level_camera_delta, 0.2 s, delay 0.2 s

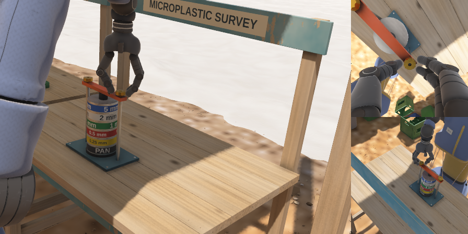R -139 390 1230, 0 100 0, 100 0 2, 35, tips 0 -29 177, 15 28 178, -15 28 178. Base. Camera 652, 3 36 93, 100 -9 0

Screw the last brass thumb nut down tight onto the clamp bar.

R501502499500446501489t500504500i500492500m500492500 B500500500
